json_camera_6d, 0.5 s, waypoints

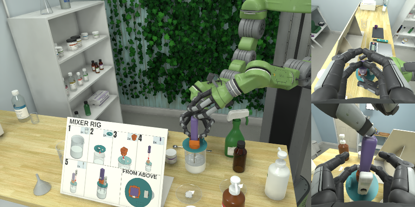R 153 107 996, -18 65 -74, -98 -13 12, 69, tips 19 -41 146, 18 45 145, -18 21 146, -18 -21 146. L 137 26 954, -78 48 41, 17 -47 87, 0, tips 18 5 146, 18 -8 146, -18 -7 145, -18 6 145. Base. Camera 769, -7 -88 -47
{"right": {"position": [0.153, 0.107, 0.996], "rotation": [0.020, -0.752, -0.659, -0.984, -0.132, 0.121], "gripper": 0.069, "thumb": [0.019, -0.041, 0.146], "index": [0.018, 0.045, 0.145], "middle": [-0.018, 0.021, 0.146], "ring": [-0.018, -0.021, 0.146]}, "left": {"position": [0.137, 0.026, 0.954], "rotation": [-0.609, -0.741, -0.282, 0.167, -0.467, 0.868], "gripper": 0.000, "thumb": [0.018, 0.005, 0.146], "index": [0.018, -0.008, 0.146], "middle": [-0.018, -0.007, 0.145], "ring": [-0.018, 0.006, 0.145]}, "base": [0.000, 0.000, 0.000]}

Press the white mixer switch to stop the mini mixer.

{"right": {"position": [0.152, 0.108, 0.996], "rotation": [0.026, -0.750, -0.661, -0.984, -0.137, 0.118], "gripper": 0.070, "thumb": [0.019, -0.041, 0.146], "index": [0.018, 0.044, 0.144], "middle": [-0.018, -0.024, 0.117], "ring": [-0.018, 0.023, 0.117]}, "left": {"position": [0.138, 0.039, 0.960], "rotation": [-0.622, -0.731, -0.282, 0.166, -0.474, 0.864], "gripper": 0.000, "thumb": [0.018, 0.002, 0.145], "index": [0.018, -0.005, 0.145], "middle": [-0.018, -0.003, 0.144], "ring": [-0.018, 0.004, 0.144]}, "base": [0.000, 0.000, 0.000]}
